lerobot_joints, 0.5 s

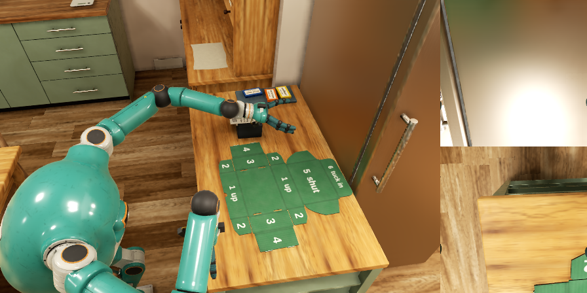R joints 103 69 -43 114 103 -112 -18, 447 -194 983, 1 -1 -100, 0 100 -1, 126, tips 0 -75 146, 12 74 147, -12 74 147. L joints 104 72 -69 83 26 -30 -30, 817 279 1069, 98 -12 -16, 15 97 18, 126, tips 0 75 145, 12 -74 147, -12 -74 147. Torso joints 375. Base. Camera 436 -673 1898, 8 70 -71, 99 -14 -3
{"right_j1.pos": 102.7, "right_j2.pos": 68.6, "right_j3.pos": -42.8, "right_j4.pos": 114.0, "right_j5.pos": 103.0, "right_j6.pos": -112.4, "right_j7.pos": -18.0, "right_grip.pos": 100, "right_thumb_x.pos": 0.0, "right_thumb_y.pos": -74.9, "right_thumb_z.pos": 145.6, "right_index_x.pos": 11.5, "right_index_y.pos": 73.6, "right_index_z.pos": 146.7, "right_middle_x.pos": -11.5, "right_middle_y.pos": 73.6, "right_middle_z.pos": 146.7, "left_j1.pos": 104.1, "left_j2.pos": 71.7, "left_j3.pos": -68.7, "left_j4.pos": 82.5, "left_j5.pos": 25.9, "left_j6.pos": -30.1, "left_j7.pos": -30.1, "left_grip.pos": 100, "left_thumb_x.pos": 0.0, "left_thumb_y.pos": 75.1, "left_thumb_z.pos": 145.5, "left_index_x.pos": 11.5, "left_index_y.pos": -74.0, "left_index_z.pos": 146.6, "left_middle_x.pos": -11.5, "left_middle_y.pos": -74.0, "left_middle_z.pos": 146.6, "t1.pos": 374.7, "forward.pos": 0.0, "left.pos": 0.0, "turn_left.pos": 0.0}

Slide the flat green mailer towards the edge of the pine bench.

{"right_j1.pos": 102.7, "right_j2.pos": 68.6, "right_j3.pos": -42.8, "right_j4.pos": 114.0, "right_j5.pos": 103.0, "right_j6.pos": -112.4, "right_j7.pos": -18.0, "right_grip.pos": 100, "right_thumb_x.pos": 0.0, "right_thumb_y.pos": -74.9, "right_thumb_z.pos": 145.6, "right_index_x.pos": 11.5, "right_index_y.pos": 73.6, "right_index_z.pos": 146.8, "right_middle_x.pos": -11.5, "right_middle_y.pos": 73.6, "right_middle_z.pos": 146.8, "left_j1.pos": 110.3, "left_j2.pos": 68.5, "left_j3.pos": -69.6, "left_j4.pos": 74.5, "left_j5.pos": 51.7, "left_j6.pos": -54.2, "left_j7.pos": -44.1, "left_grip.pos": 100, "left_thumb_x.pos": 0.0, "left_thumb_y.pos": 75.1, "left_thumb_z.pos": 145.4, "left_index_x.pos": 11.5, "left_index_y.pos": -74.0, "left_index_z.pos": 146.6, "left_middle_x.pos": -11.5, "left_middle_y.pos": -74.0, "left_middle_z.pos": 146.6, "t1.pos": 375.2, "forward.pos": 0.0, "left.pos": 0.0, "turn_left.pos": 0.0}
